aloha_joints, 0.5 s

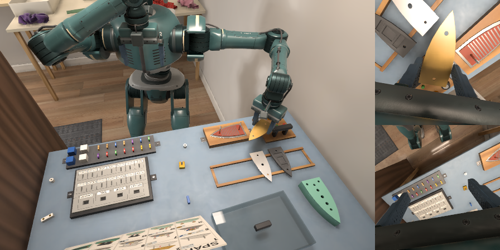R joints 109 2 -61 97 -65 115 -74, 285 38 339, 0 0 -100, 0 100 0, 110. L joints 100 92 -99 108 90 -91 -27, 353 478 100, 1 0 -100, -68 -73 -1, 55. Torso joints 375. Base. Camera 931 204 743, -67 -2 -74, -3 100 0
[1.753, 1.613, -1.720, 1.887, 1.567, -1.596, -0.474, 0.50, 1.906, 0.042, -1.063, 1.696, -1.131, 2.011, -1.299, 1.00, 0.375, 0.000, 0.000, 0.000]

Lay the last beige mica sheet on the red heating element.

[1.721, 1.623, -1.692, 2.142, 1.574, -1.596, -0.610, 0.45, 1.906, 0.042, -1.063, 1.697, -1.131, 2.010, -1.300, 1.00, 0.375, 0.000, 0.000, 0.000]
